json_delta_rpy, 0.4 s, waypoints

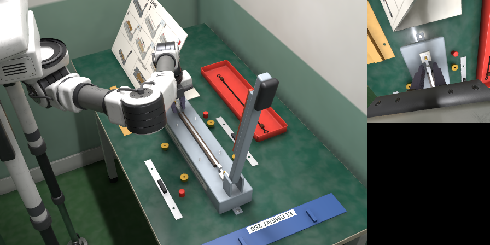R 607 52 81, 12 3 -99, 98 16 12, 22. Base. Camera 359 -1028 1055, 17 71 -69, 96 -27 -3

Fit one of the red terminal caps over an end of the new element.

{"arm": {"position": {"x": 12.8, "y": 0.9, "z": 29.1}, "rotation": {"roll": -0.2, "pitch": 1.0, "yaw": 2.2}}}
